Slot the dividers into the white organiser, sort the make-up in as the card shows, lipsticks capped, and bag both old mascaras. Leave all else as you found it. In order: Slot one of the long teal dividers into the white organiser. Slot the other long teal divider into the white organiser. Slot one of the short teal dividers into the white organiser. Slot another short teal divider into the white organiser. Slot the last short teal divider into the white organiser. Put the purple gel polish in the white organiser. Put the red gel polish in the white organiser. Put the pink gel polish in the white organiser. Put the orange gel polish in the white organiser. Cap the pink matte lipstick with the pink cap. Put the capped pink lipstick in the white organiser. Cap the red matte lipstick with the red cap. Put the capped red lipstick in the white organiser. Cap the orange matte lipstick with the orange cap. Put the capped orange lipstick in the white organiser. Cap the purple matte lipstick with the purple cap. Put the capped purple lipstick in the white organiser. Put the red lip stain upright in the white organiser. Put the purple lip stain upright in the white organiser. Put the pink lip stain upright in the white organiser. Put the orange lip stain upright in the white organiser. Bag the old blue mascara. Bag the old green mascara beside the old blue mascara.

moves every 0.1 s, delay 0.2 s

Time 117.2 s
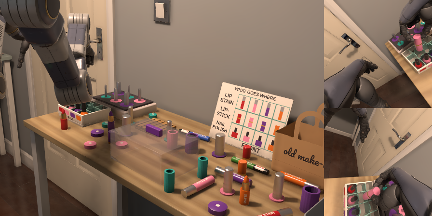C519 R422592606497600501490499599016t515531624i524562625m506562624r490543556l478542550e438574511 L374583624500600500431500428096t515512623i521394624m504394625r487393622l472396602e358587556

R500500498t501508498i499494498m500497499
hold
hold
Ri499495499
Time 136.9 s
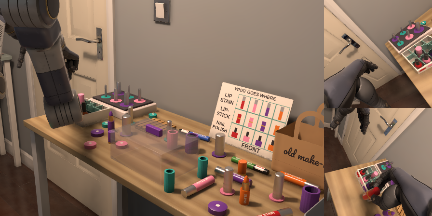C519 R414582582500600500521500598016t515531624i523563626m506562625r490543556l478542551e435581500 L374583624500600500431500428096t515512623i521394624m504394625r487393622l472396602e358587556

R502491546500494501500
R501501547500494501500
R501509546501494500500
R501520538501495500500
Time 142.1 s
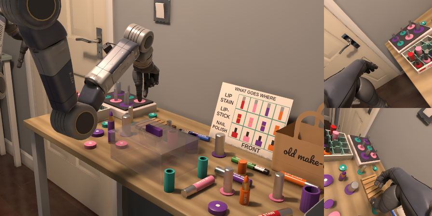C519 R487594554499600500516500599032t515523624i524570625m506571625r490541566l479539559e445586481 L374583624500600500431500428096t515512623i521394624m504394625r487393622l472396602e358587556

R540499464
R540500465500501500500
R541500465500502500500
R541500464
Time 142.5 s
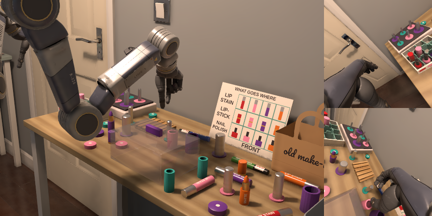C519 R508594537500600500518500598032t515523624i524570625m506571625r490541566l479539559e450584480 L374583624500600500431500428096t515512623i521394624m504394625r487393622l472396602e358587556

R541500465500501500500
R541501465500502500500
R540502465
R540502464500501499500
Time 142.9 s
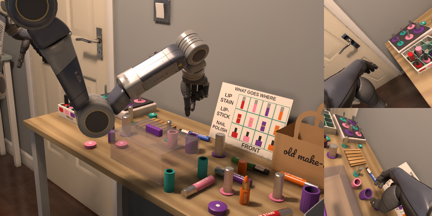C519 R526594522499600500521500598032t515523624i524570625m506571625r490541566l479539559e459581479 L374583624500600500431500428096t515512623i521394624m504394625r487393622l472396602e358587556

R541503465500502499500
R540506465
R540509465499502499500
R537514468
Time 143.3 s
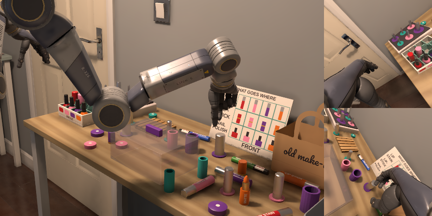C519 R542596508499600501522499598032t515523624i524570625m506571625r490541566l479539559e471575476 L374583624500600500431500428096t515512623i521394624m504394625r487393622l472396602e358587556

R531522473500501499500
R521526481
R509525491
R501517499
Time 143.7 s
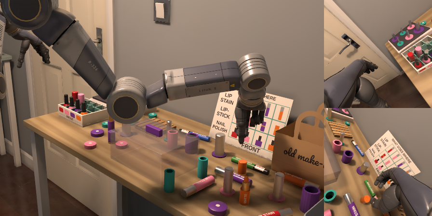C519 R556605497500600501524500597032t515523624i524570625m506571625r490541566l479539559e479568471 L374583624500600500431500428096t515512623i521394624m504394625r487393622l472396602e358587556

R498507501
hold
hold
hold
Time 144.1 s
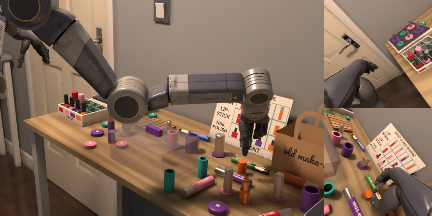C519 R557610496500600500524500597032t515523624i524570625m506571625r490541566l479539559e479568471 L374583624500600500431500428096t515512623i521394624m504394625r487393622l472396602e358587556

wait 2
R498500501
hold
R498499500
hold
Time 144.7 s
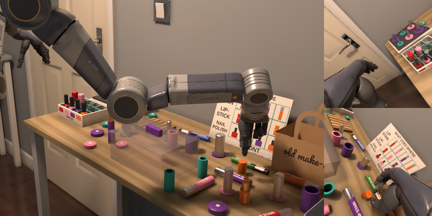C519 R557610497500600500524500597032t515523624i524570625m506571625r490541566l479539559e479569471 L374583624500600500431500428096t515512623i521394624m504394625r487393622l472396602e358587556

hold
R498511499
R497523499
R498525499
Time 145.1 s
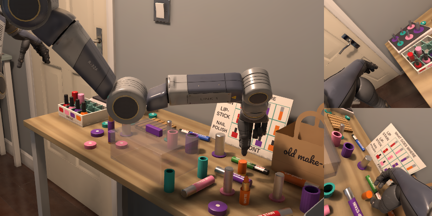C519 R556612497500600500524500597032t515523624i524570625m506571625r490541566l479539559e478569471 L374583624500600500431500428096t515512623i521394624m504394625r487393622l472396602e358587556

R499520500t500504500i500496500m500496500
R499512500t500505500i500490500m500490500
Ri500493500m500493500
Rt500504500i500495500m500495500
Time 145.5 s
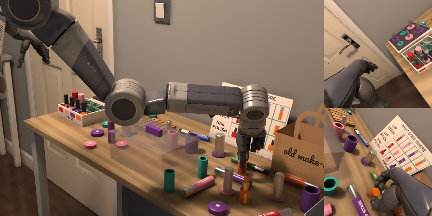C519 R556621497500600500524500597026t515526624i524567625m506567625r490541566l479539559e477570471 L374583624500600500431500428096t515512623i521394624m504394625r487393622l472396602e358587556

R499499499t500504500i500497500m500497500
Rt501502499i500498499m500498499r500500499
R499498500t501507498i499496499m500496498r500500497l500500498
R499492500t501512496i499495498m500494497
R499485500r500500497l501500497
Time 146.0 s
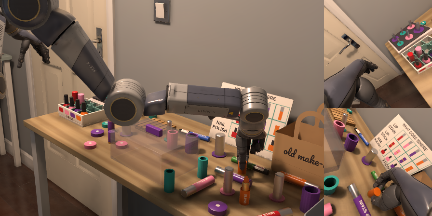C519 R556621496500600500524500597019t515528624i524562625m506562625r490541566l479539559e477570471 L374583624500600500431500428096t515512623i521394624m504394625r487393622l472396602e358587556

R499480500i499494498m500494498r500500497l501501497
R499479500r500500497
R499486500r500500497l500500498
Rr500500497l500500498
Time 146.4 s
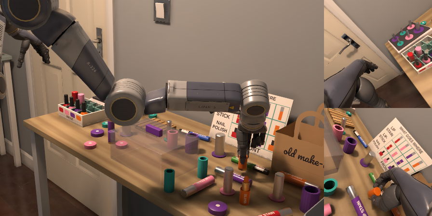C519 R556615497500600500524500597017t515530624i524561625m506562625r490541562l479539556e478569471 L374583624500600500431500428096t515512623i521394624m504394625r487393622l472396602e358587556

hold
R499499499r500501497l500501498
R499497499
R498489497
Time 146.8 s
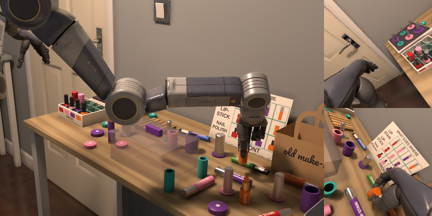C519 R556613497500600500524500597017t515530624i524561625m507562625r490541558l479540553e478569471 L374583624500600500431500428096t515512623i521394624m504394625r487393622l472396602e358587556

R498480493r499501498l500501499
R496475480
R494475466
R492482456
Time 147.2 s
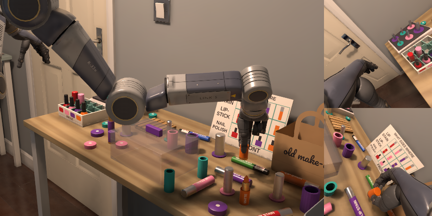C519 R555606492501600500524500597017t515530624i524561625m507562625r490542556l478541552e478569470 L374583624500600500431500428096t515512623i521394624m504394625r487393622l472396602e358587556

R491491451
R492496450
R493497454
R494497464
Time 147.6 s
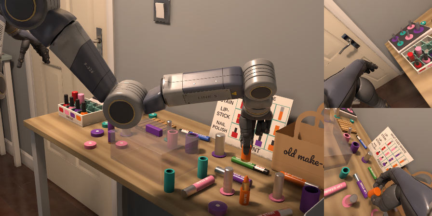C519 R553601472501600501524499597017t515530624i524561625m507562625r490542556l478541551e479568462 L374583624500600500431500428096t515512623i521394624m504394625r487393622l472396602e358587556

R495498476t499511498r500501499l500501499
R497499488
hold
R498499500
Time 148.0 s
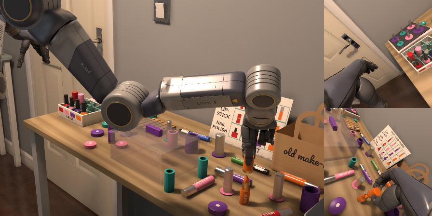C519 R551600460500600501524499597017t515529624i524561625m507562625r490543556l478542551e479567457 L374583624500600500431500428096t515512623i521394624m504394625r487393622l472396602e358587556

hold
R499500500
R498506500
R498513500
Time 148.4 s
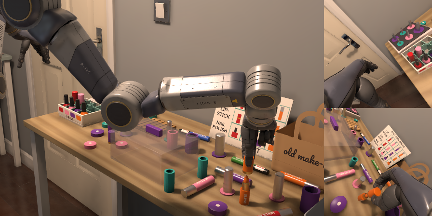C519 R551600460500600500524500597017t514529624i524561625m507562625r490543555l478542551e479567457 L374583624500600500431500428096t515512623i521394624m504394625r487393622l472396602e358587556

R498516500
R499515500
R499516500
R499515500
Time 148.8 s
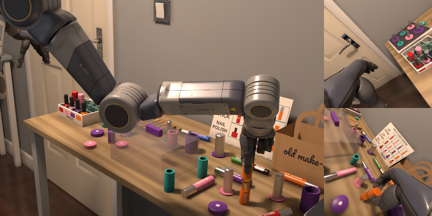C519 R551607460500600500524500597017t514529624i524561625m507562625r490543555l478542551e478569457 L374583624500600500431500428096t515512623i521394624m504394625r487393622l472396602e358587556

R498509500
hold
R499499499
hold
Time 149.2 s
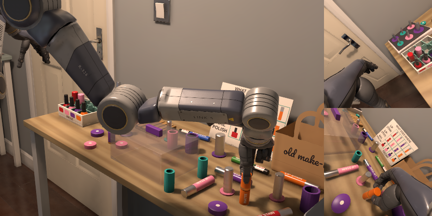C519 R550611460500600500524500597017t514529624i524561625m507562625r490543555l478542551e477569457 L374583624500600500431500428096t515512623i521394624m504394625r487393622l472396602e358587556

Rt501509497i500496499m499495498
R499500500t500503499i500499499m500498499
Rt500499500i500501500m500501500
Rt500498500i500502500m501502500
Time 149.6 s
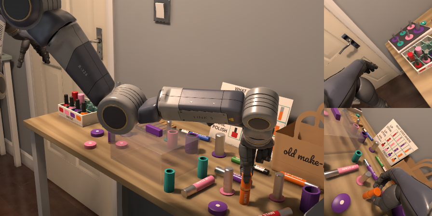C519 R551611460500600500524500597017t514529624i524561625m506562625r490543555l478542551e477569457 L374583624500600500431500428096t515512623i521394624m504394625r487393622l472396602e358587556

R499497500t500497500i500503500m500504500
R499488499t500497500i500503500
R499480498t501505500i500497500m500495500r500497511l501497509
R499485499i500497500m500495500
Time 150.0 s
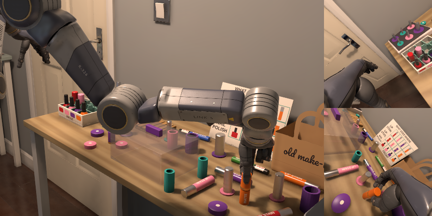C519 R551609460500600500524500597024t514526624i524564625m506566625r490543555l478542551e477569457 L374583624500600500431500428096t515512623i521394624m504394625r487393622l472396602e358587556

R499493500m500495500
Rt500504500i500496500m500495500
R499499500t500504500m500495500
R499501500m500495500
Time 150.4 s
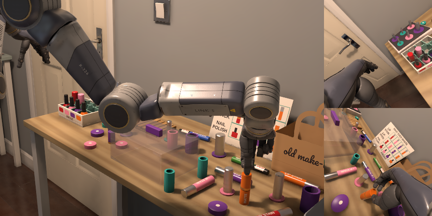C519 R551605460500600500524500597013t515532624i524561625m507560625r490540566l479539559e478568457 L374583624500600500431500428096t515512623i521394624m504394625r487393622l472396602e358587556

Rt500504500i500496500m500495500
R499500499t500504500i500496500m500495500
R499500499t500504500i500496500m500495500
R499501500t500504500i500496500
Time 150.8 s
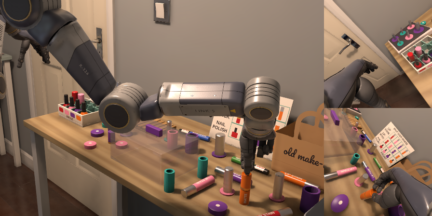C519 R551606460500600500524500597003t515536624i524556625m507553625r490540566l479539559e478568457 L374583624500600500431500428096t515512623i521394624m504394625r487393622l472396602e358587556

R499502500t500504500i500496500
R498505500t500504500
R498508500t500503499i499499500m500498499
R498511500t500507497i499498499m499495498r500501498l500500498
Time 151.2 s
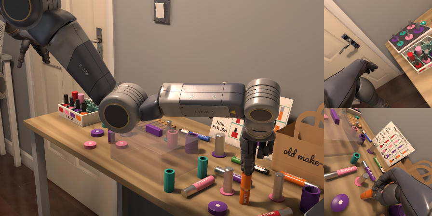C519 R551607460500600501524499597000t515540625i524551625m507550625r490540566l479539559e478568457 L374583624500600500431500428096t515512623i521394624m504394625r487393622l472396602e358587556

R498515500r500500497
R499517499i499498499l501500497
R499519499r500500497
Rl501501498
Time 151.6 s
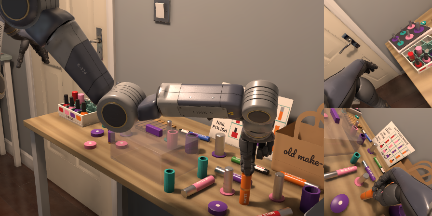C519 R551607460502600501524499597000t515539624i524551625m506548625r490540564l478539557e478568457 L373583624500600500431500428096t515512623i521394624m504394625r487393622l472396602e358587556

hold
R499513499t501510498r500501498l500501498
R498508499t501511497i500500501m500498499r500501498
R498502499t501512496m500497499r500501498l500500498
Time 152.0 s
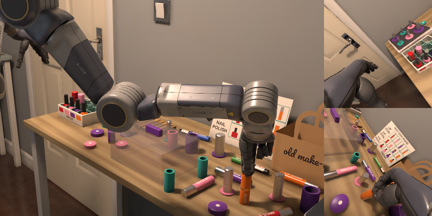C519 R551608460502600501524499597000t515538624i522548623m506547624r490541562l479540555e478568457 L373583624500600500430500428096t515512623i521394624m504394625r487393622l472396602e358587556

R498498499i500499500r500500498
R498495500t501505498i501504501m500502500r500500501l501500500
R498494500t500492500i502515502m500513501l500499504
R498494500t500484501i501517501m501518501r500500502
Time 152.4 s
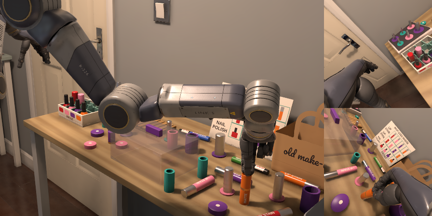C519 R551607460500600500524500597000t515541624i523550625m506548625r490541560l479540554e478569457 L375583624500600500430500428096t515512623i521394624m504394625r487393622l472396602e358587556

R499495499t500484501i500516500m500518500r500498504l500499502
Rl500500502
R499500500r500499503
R499501500m500502500
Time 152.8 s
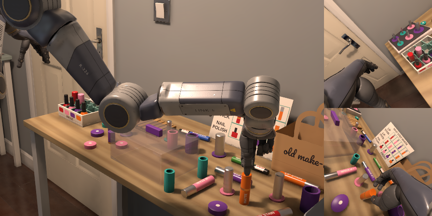C519 R551605460500600500524500597028t515525625i524569626m506568625r490539564l478539558e478568457 L374583624500600500431500428096t515512623i521394624m504394625r487393622l472396602e358587556

R499502500r500501501l501500501
R499508500r500501501
R499515501t500506500i500495500m500496500
R499512501l500500501
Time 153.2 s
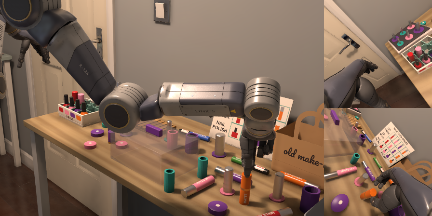C519 R551607460500600500524500597030t515525625i524569626m506569625r490540565l479539559e478568457 L374583624500600500431500428096t515512623i521394624m504394625r487393622l472396602e358587556

R499505500i500494500m500495500
R498501500t500505500i500494500m500495500
R498501500t500499500i500499500m500495500
Rt500504499i500498499m500500499
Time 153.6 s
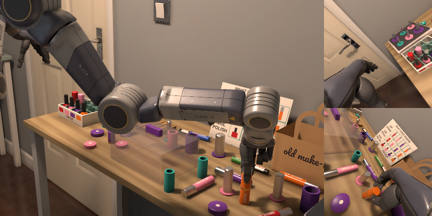C519 R551611460500600500524500597019t515529625i524564626m506564625r490540566l479539560e477569457 L374583624500600500431500428096t515512623i521394624m504394625r487393622l472396602e358587556

Rt501509497i499497498m500499498r500500498l500500498
R499497500t501513496i499495498m500498498r500500497
R499491500t501509497i499496499m500497499l501500497
R499483500i499495499r500500497
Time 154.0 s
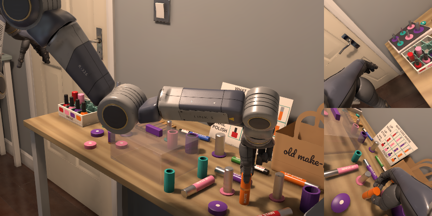C519 R551611460500600500524500597018t515531624i524564625m506564624r490540564l478539558e477569457 L374583624500600500431500428096t515512623i521394624m504394625r487393622l472396602e358587556

R499478500t500507498r500500497l501501498
R498478500l501500498
R499481500r500500497l500500498
R499488500
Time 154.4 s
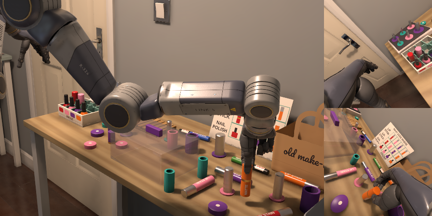C519 R551602460500600500524500597017t515531624i524564625m506564625r490540561l479540555e478568457 L374583624500600500431500428096t515512623i521394624m504394625r487393622l472396602e358587556

Rr500501497l500500498
hold
Rr500501498l500501498
R499498500
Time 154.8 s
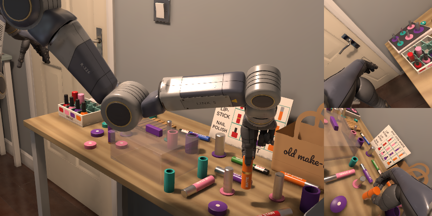C519 R551600460500600500524500597018t515531624i524564625m506564625r490541558l479540553e479567457 L374583624500600500431500428096t515512623i521394624m504394625r487393622l472396602e358587556

R497489501
R494479505t501507498r499501499l500501499
R486471515
R477468525
R471472532t501508498i499494498r500501499
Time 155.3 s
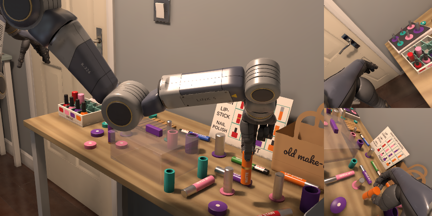C519 R549594462500600500524500597018t515531624i524564625m506564625r490541557l478541552e479568458 L374583624500600500431500428096t515512623i521394624m504394625r487393622l472396602e358587556

R467479537t501509498m500496499
R465484539501500501500t501511497i499493498r500501499
R465488539t501512497e480515508
R465491540e479515503
